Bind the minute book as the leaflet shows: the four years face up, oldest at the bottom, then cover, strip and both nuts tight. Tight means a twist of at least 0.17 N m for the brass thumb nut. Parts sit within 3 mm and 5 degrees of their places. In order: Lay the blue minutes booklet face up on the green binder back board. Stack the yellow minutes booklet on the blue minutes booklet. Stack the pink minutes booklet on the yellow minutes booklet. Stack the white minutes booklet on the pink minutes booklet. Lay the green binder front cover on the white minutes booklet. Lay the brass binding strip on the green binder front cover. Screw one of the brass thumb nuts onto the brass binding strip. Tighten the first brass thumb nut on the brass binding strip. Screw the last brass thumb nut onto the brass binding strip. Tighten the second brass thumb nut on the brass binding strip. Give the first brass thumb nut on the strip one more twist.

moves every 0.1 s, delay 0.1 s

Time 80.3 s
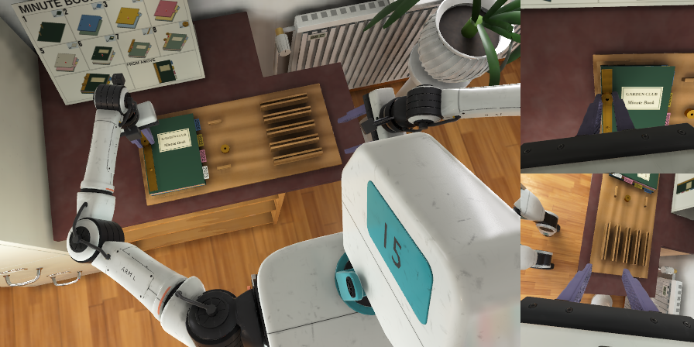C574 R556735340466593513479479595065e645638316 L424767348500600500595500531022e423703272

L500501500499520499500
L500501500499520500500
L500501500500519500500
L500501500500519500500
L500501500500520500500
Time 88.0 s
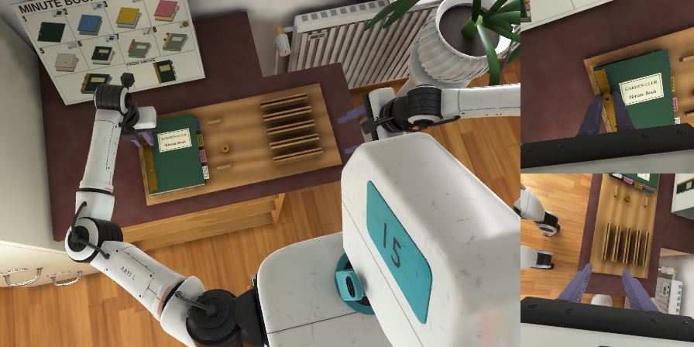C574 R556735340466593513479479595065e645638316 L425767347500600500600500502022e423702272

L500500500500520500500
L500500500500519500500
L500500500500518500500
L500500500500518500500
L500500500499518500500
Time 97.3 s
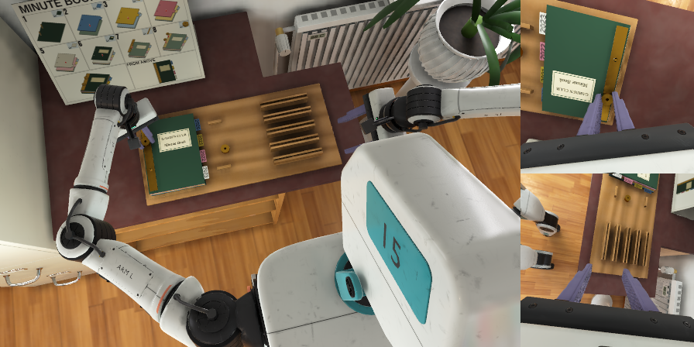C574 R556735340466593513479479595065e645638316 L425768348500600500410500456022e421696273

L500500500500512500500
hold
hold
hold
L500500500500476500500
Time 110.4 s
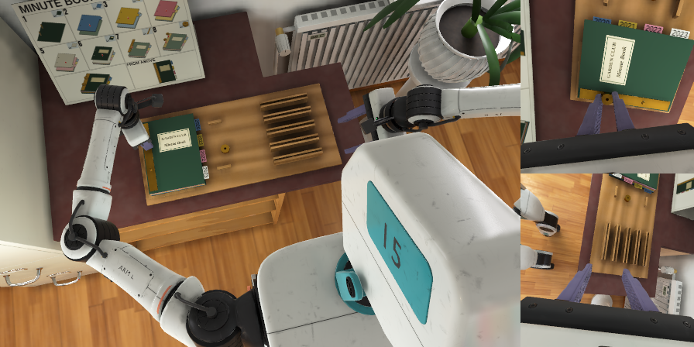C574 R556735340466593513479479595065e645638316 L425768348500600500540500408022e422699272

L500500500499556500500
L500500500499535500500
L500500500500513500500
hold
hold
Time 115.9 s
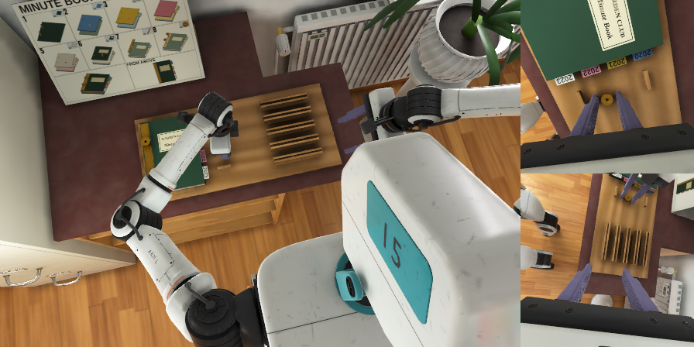C574 R556735340466593513479479595065e645638316 L479775345500600500495500600037e439716283

hold
hold
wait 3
L498494500500499500500
L495487499501497500500
L487480496501492500500
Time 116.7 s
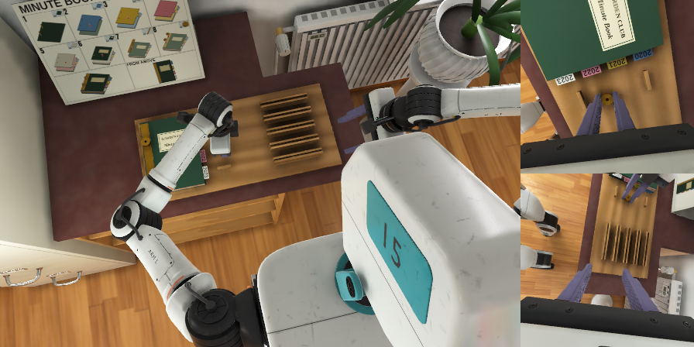C574 R556735340466593513479479595065e645638316 L479775345500600500494500600024e438716283

L477476492500487500500
L465477489499480500500
L457483486499474500500
L451490483499471500500
L449494483500469500500
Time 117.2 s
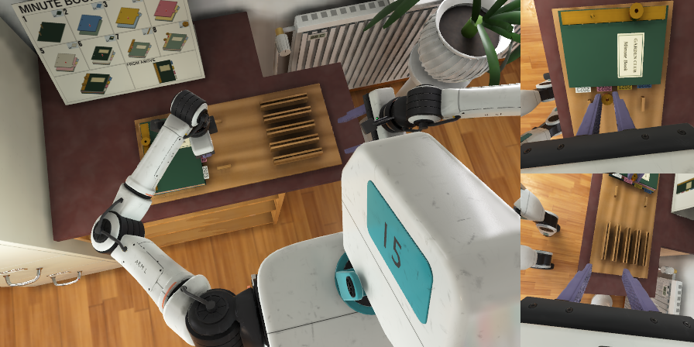C574 R556735340466593513479479595065e645638316 L464763340500600500464500593024e429711275

L449498483500468500500
L449501484499469500500
L454505485499473500500
L461507487500478501500
L472507491500486501500
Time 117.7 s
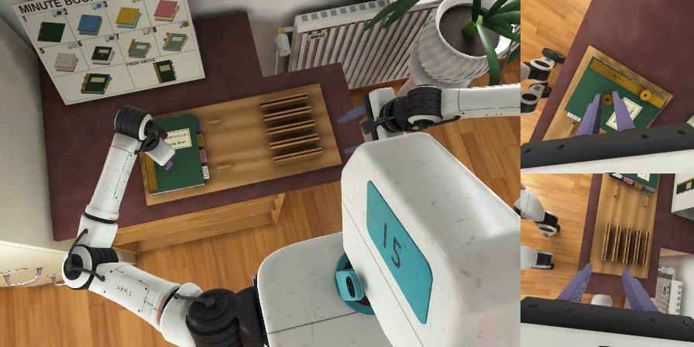C574 R556735340466593513479479595065e645638316 L435763330501600500417501556024e418707256

L483506495500493501500
L492504498500497501500
hold
L500500500500500500500
hold
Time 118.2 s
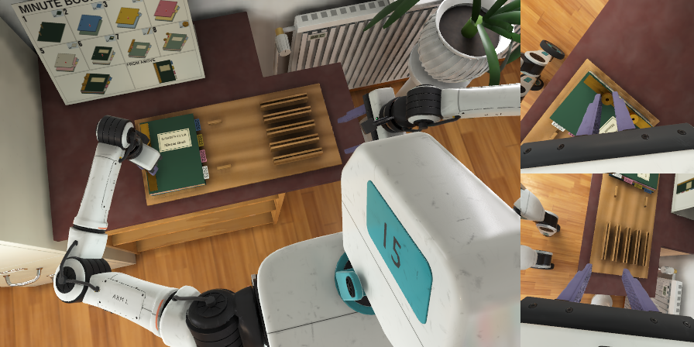C574 R556735340466593513479479595065e645638316 L429765328500600500412500547024e417707254

L501500500
L501501500
L501502500500499499500
L501503500
L500503500
L500503499
L500503499
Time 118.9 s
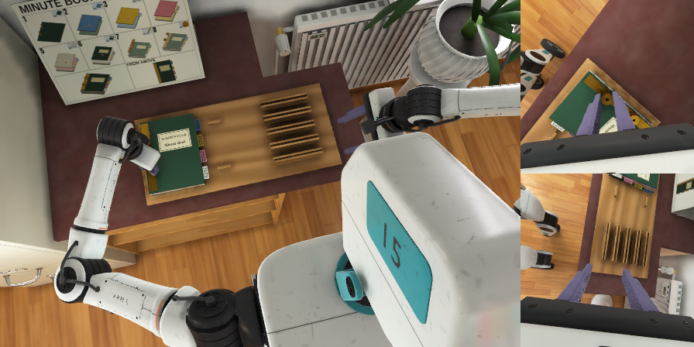C574 R556735340466593513479479595065e645638316 L429767328501600500411500546024e417707254

L500502500
hold
hold
L500501500500525500500
L500501500500550500500
L500501500500559500500
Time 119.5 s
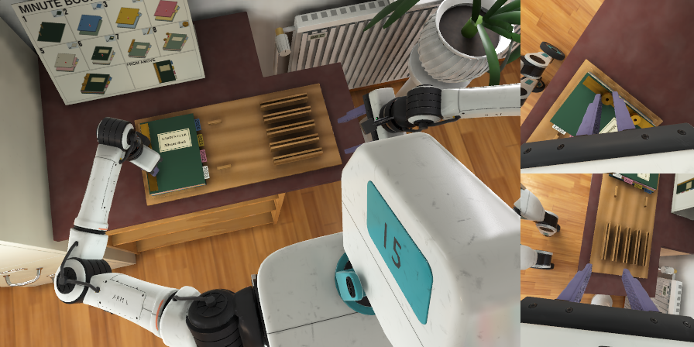C574 R556735340466593513479479595065e645638316 L429767328501600500419500558024e417707254

L500501500500559500500
L500501500500559500500
L500501500501559500500
L500501500501560499500
L500501500500560499500
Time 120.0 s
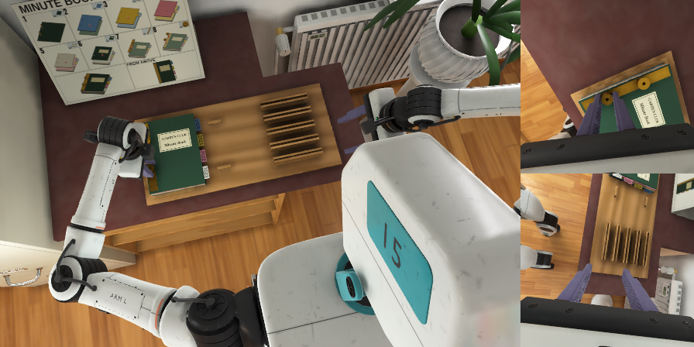C574 R556735340466593513479479595065e645638316 L429767328500600500516500599024e416704254

L500501500500559500500
L500501500501557500500
L500501500500543499500
L500501499500528499500
L500501500500521499500
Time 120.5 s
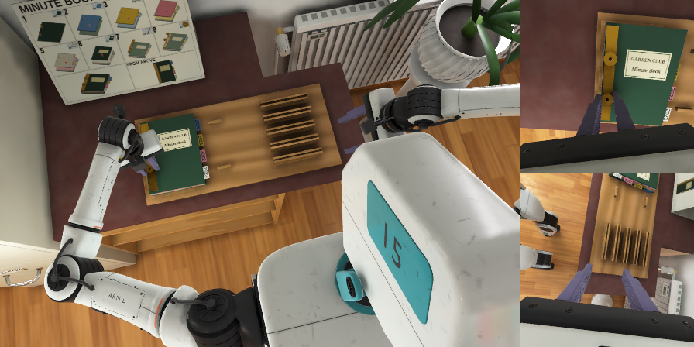C574 R556735340466593513479479595065e645638316 L429767328500600500593500538024e415702254

L500501500500520500500
L500501500500519500500
L500501499500519499500
L500501499500520499500
L500501499500520500500
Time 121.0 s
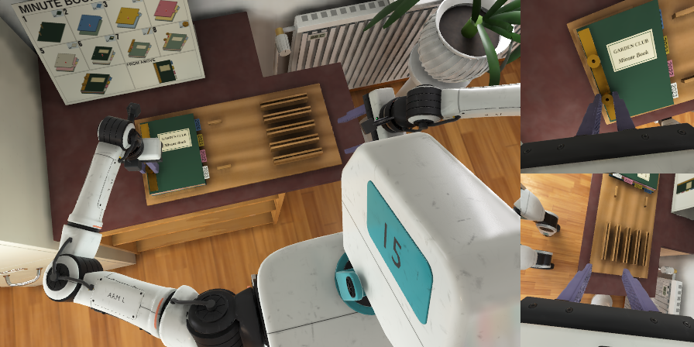C574 R556735340466593513479479595065e645638316 L429767328500600500600500500024e415701254

L500501500500519500500
L500501500500519499500
L500501500500519499500
L500501499500522499500
L500501499500536499500
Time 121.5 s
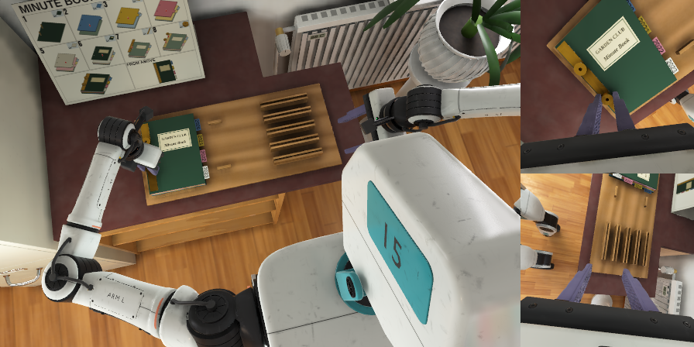C574 R556735340466593513479479595065e645638316 L429767328500600500593500464024e415700254

L500501499500551499500
L500501500500558499500
L500501500500559500500
L500501500500560500500
L500501500500560499500
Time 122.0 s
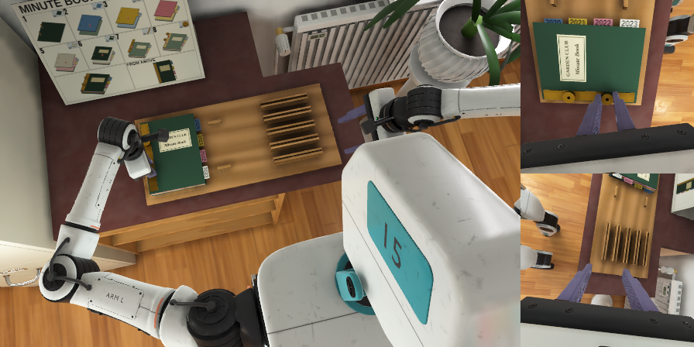C574 R556735340466593513479479595065e645638316 L429767328500600500529500404024e414699254

L500501500500559499500
L500501500500559500500
L500501500500560500500
L500501500500560500500
L500501500500559500500
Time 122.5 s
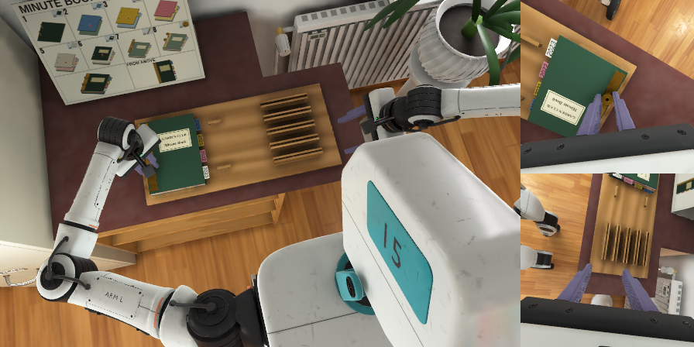C574 R556735340466593513479479595065e645638316 L429767328500600500426500433024e414697254

L500501500500555499511
L500501500500535499500
hold
L500501500500502500500
hold
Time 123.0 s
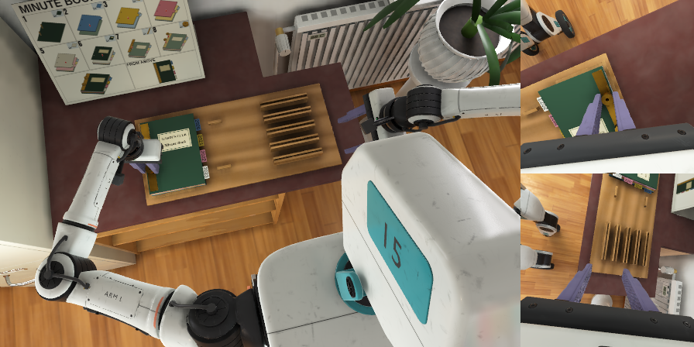C574 R556735340466593513479479595065e645638316 L429768328500600499400500502034e414696255

hold
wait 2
L500500500500475500500
L500500500500450500500
L500500500500441500500
L500500500500441501500
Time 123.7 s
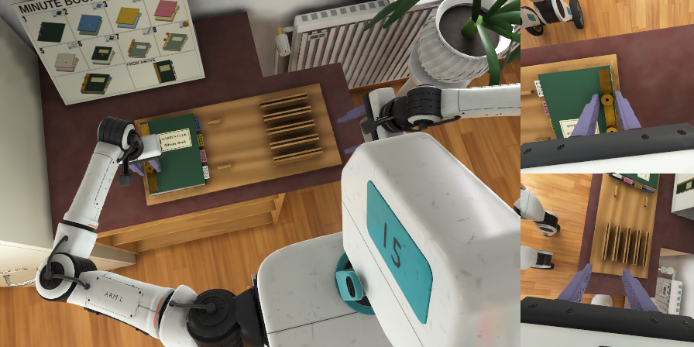C574 R556735340466593513479479595065e645638316 L429768328501600500406500466035e414697254

L500499500500440501500
L500500500500440500500
L500500500500441500500
L500500500500441500500
L500500500500440500500
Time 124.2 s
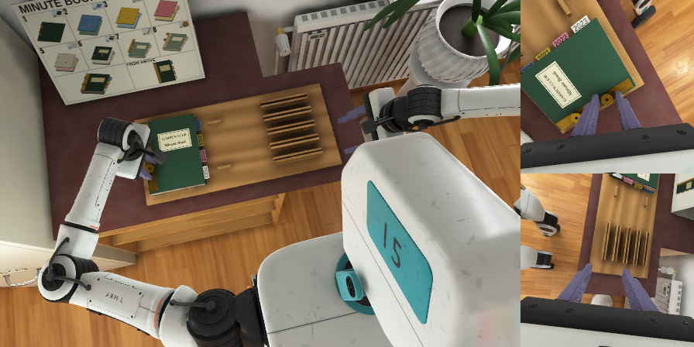C574 R556735340466593513479479595065e645638316 L429768328500600500489500401035e414699254

L500500500500440500500
L500500500499441500500
L500500501499441500500
L500500501500440500500
L500500500500440501500e500501499
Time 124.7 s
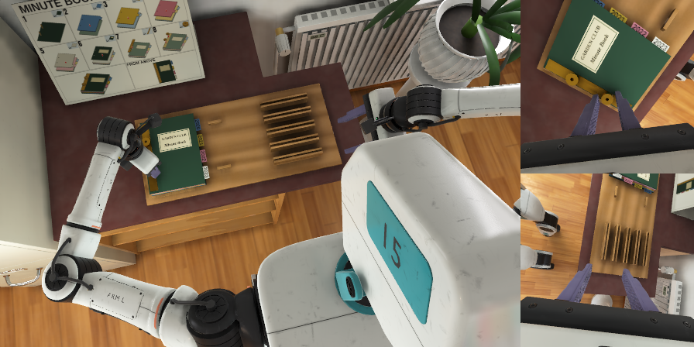C574 R556735340466593513479479595065e645638316 L429768328501600499585499447035e415701254

L500500499500441501500
L500500500500441500500
L500500500500440500500
L500500500499440500500
L500500500499441500500
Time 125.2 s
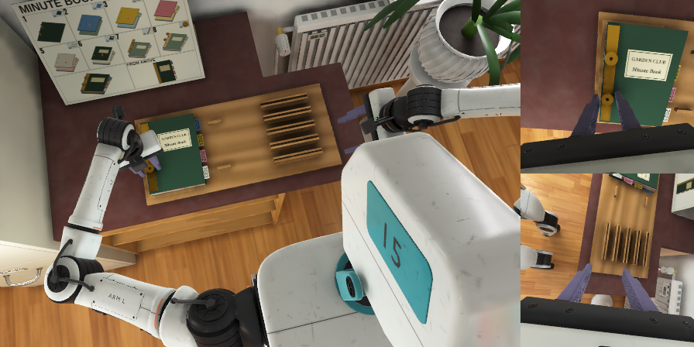C574 R556735340466593513479479595065e645638316 L429768328501600500584499554035e415702254

L500500500500441501500
L500500500500441501500
L501500500499440500500
L500500500499440500500
L500500500500441500500
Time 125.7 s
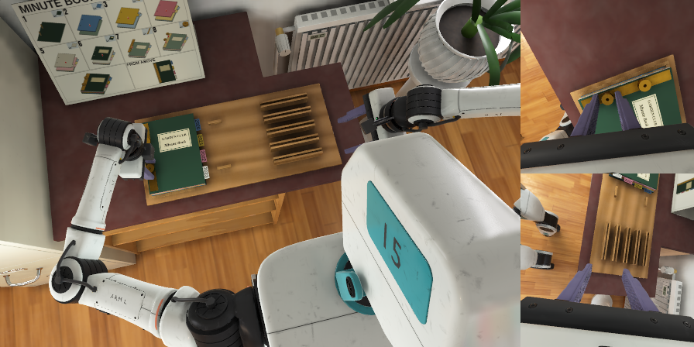C574 R556735340466593513479479595065e645638316 L429767328501600500488500599035e416705254

L500500500500441501500
L500500500499445500465
L500500500499465500500
L500500500500487500500
hold
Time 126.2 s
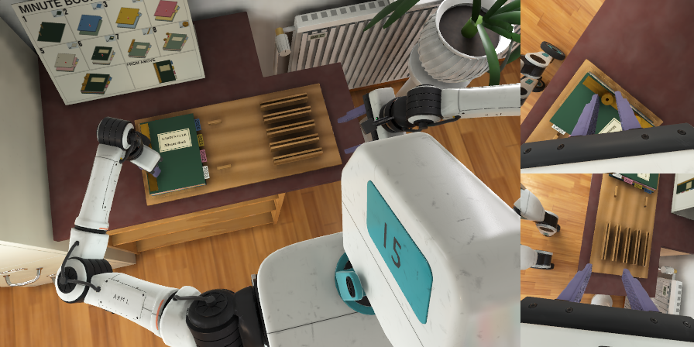C574 R556735340466593513479479595065e645638316 L429767328501600500412501547035e418708254

hold
hold
hold
hold
L500500500500525500500
L500500500500550500500
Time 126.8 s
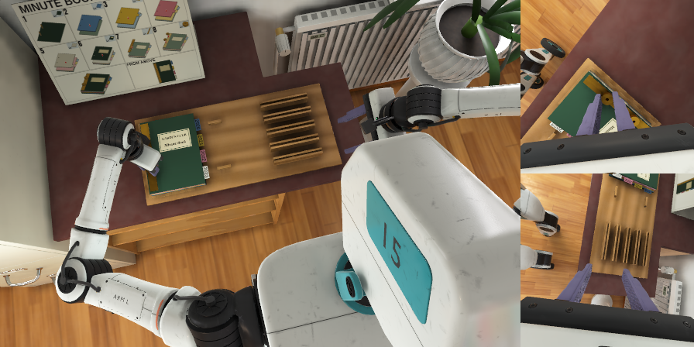C574 R556735340466593513479479595065e645638316 L429767328501600500413500549023e418708254

L500500500500559500500
L500500500500559500500
L500500500500559499500
L500500500501560499500
L500500500501560500500
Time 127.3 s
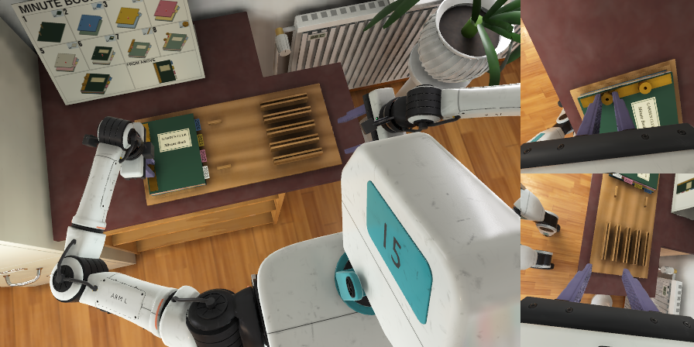C574 R556735340466593513479479595065e645638316 L429768328501600500504500600023e417705254

L500500500501559500500
L500500500500559499500
L500500500500560499500
L500500500501560499500
L500500500501560499500
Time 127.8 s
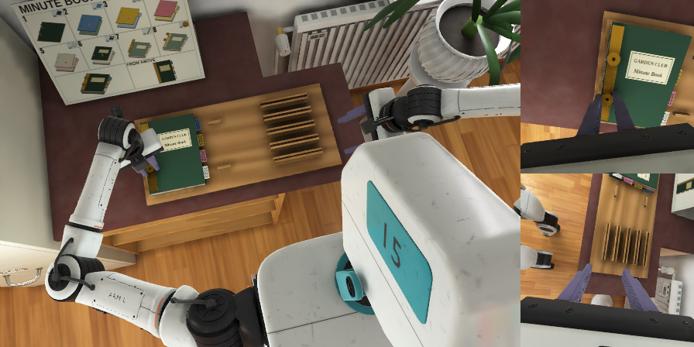C574 R556735340466593513479479595065e645638316 L429768328500600500596500529023e415702254

L500500500501559499500
L500500500500559499500
L500500500500560499500
L500500500500560499500
L500500500500559500500
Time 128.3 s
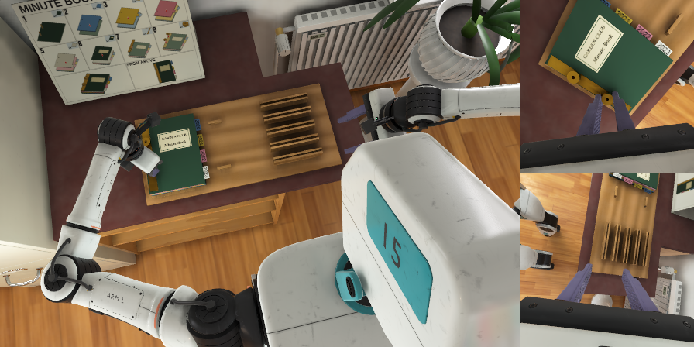C574 R556735340466593513479479595065e645638316 L429768328500600500575500434023e415700254

L500500500500559500500
L500500500500560500500
L500500500500560499500
L500500500500560499500
L500500500500559500500
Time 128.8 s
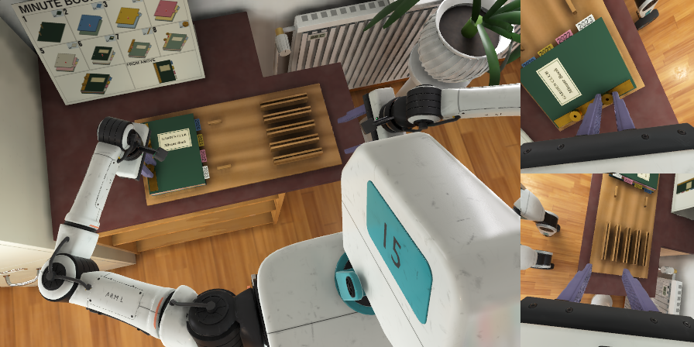C574 R556735340466593513479479595065e645638316 L429768328501600500473500404023e414698254

L500500500501559500500
L500500500501560499500
L500500500500560499500
L500500500500555500511
L500500500500535500500
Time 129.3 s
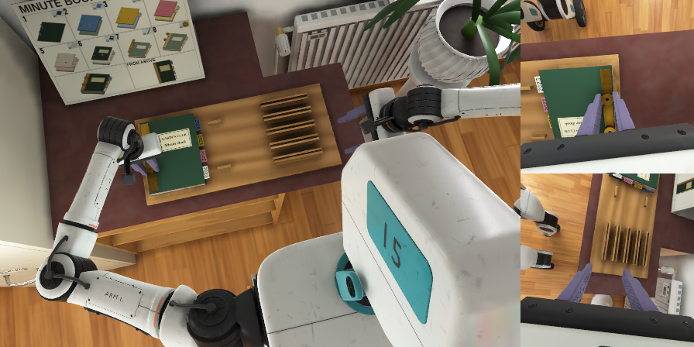C574 R556735340466593513479479595065e645638316 L429768328500600500402500481023e414697255

hold
hold
hold
hold
L500500500500476500500
L500500500500451500500
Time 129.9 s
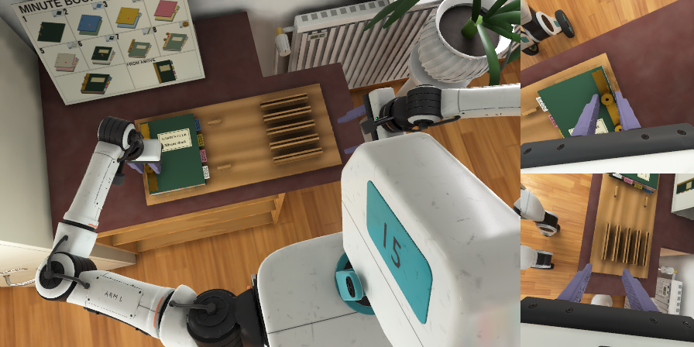C574 R556735340466593513479479595065e645638316 L429768328500600500400500501034e414697255

L500500500500442500500
L500500500500442500500
L500500500500442500500
L500500500500442500500
L500500500500442500500
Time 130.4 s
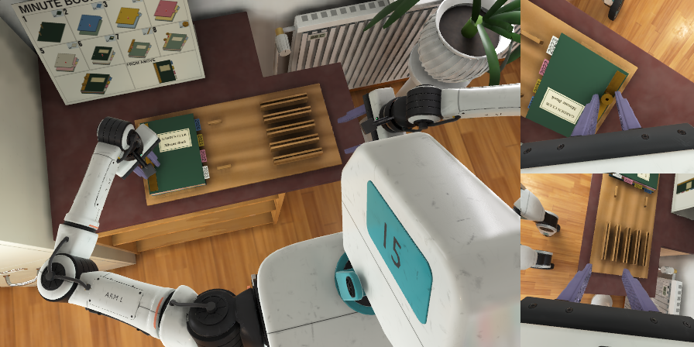C574 R556735340466593513479479595065e645638316 L429768328501600500446500416034e414698254

L500500500499442500500
L500500500499441500500
L500500500500441501500e500500500
L501500500500442501500
L500499500500442500500
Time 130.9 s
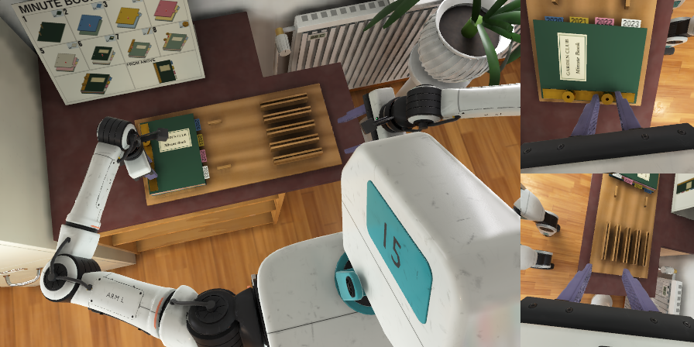C574 R556735340466593513479479595065e645638316 L429768328500600500551500414034e415699254

L500500500500442500500
L500500500500442500500
L500500500500442500500
L500500500499441500500
L500501500499441500500
